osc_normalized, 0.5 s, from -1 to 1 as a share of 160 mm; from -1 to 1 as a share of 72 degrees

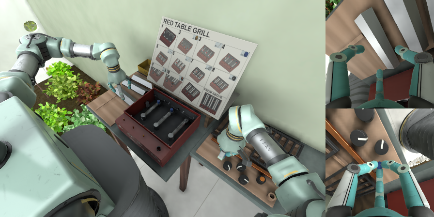R 498 -251 38, 0 0 -100, -47 88 0, 10, tips 0 -13 146, 11 6 146, -11 6 146. L 452 350 59, 0 0 -100, 100 -7 0, 80, tips 0 48 147, 42 -24 147, -42 -24 146. Base. Camera 147 -286 676, 44 47 -77, 67 -74 -7

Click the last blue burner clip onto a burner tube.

[0.053, 0.364, 0.355, -0.003, -0.051, 0.007, 1.00, 0.000, 0.000, 0.000, 0.000, 0.000, 0.000, 0.000, 0.000, 0.000, 0.000, 0.000, 0.000, 0.000, 0.000, 0.000, -0.13, 0.000, 0.000, 0.000, 0.000, 0.000, 0.000, 0.000, 0.000, 0.000, 0.000, 0.000, 0.000]
